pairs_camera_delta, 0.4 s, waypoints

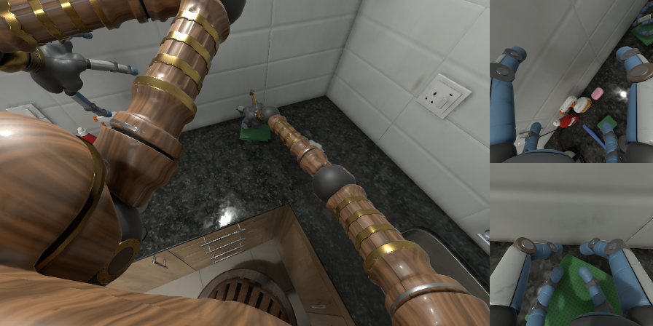R 15 -263 1095, -32 -22 92, 83 41 38, 50, tips 0 -35 179, 34 0 179, 0 34 179, -35 0 179. L -439 -259 588, 2 -23 97, 99 -10 -5, 195, tips 0 110 179, 110 0 179, 0 -110 179, -110 0 179. Camera 1653, 0 -58 -81

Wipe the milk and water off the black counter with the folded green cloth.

R: position x=+1 y=+1 z=-2 grip=+1 thumb thumb_x=+0 thumb_y=+0 thumb_z=+0 index index_x=+1 index_y=+0 index_z=+0 middle middle_x=+0 middle_y=+1 middle_z=+0 ring ring_x=+0 ring_y=+0 ring_z=+0 | L: position x=+0 y=+0 z=+0 rotation rx=+0.1 ry=+0.0 rz=+0.0
